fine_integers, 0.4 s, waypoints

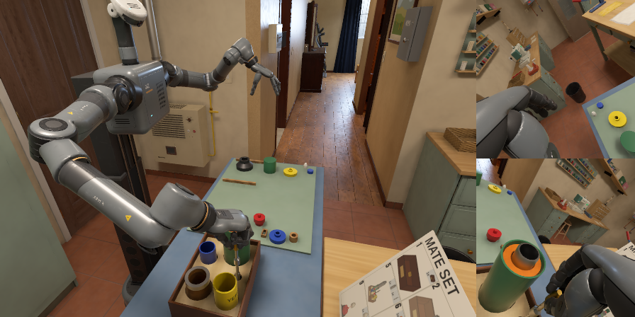R 509 -539 179, 9 9 -99, 86 49 12, 5, tips 17 36 123, 24 57 125, 6 57 124, -14 42 56. L 566 216 376, 0 0 -100, -100 0 0, 96, tips 17 13 122, 29 -106 123, 6 -107 125, -18 -107 121. Base. Camera 589 -1009 663, -12 88 -46, 99 11 -4
50916,-53879,17855,15521,26831,1858,469,1677,3584,12305,2443,5738,12455,560,5668,12367,-1353,4250,5644,56600,21569,37637,22211,-22208,13,9600,1695,1267,12195,2906,-10599,12348,560,-10691,12459,-1799,-10702,12099,0,0,0

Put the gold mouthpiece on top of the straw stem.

50835,-53989,16582,15551,26871,1811,0,1976,5662,11507,2343,4536,11952,560,4768,11967,-1350,4325,5650,56683,21477,37634,22211,-22209,0,9600,1695,1267,12195,2906,-10599,12348,560,-10691,12459,-1799,-10702,12099,2,-3,-1
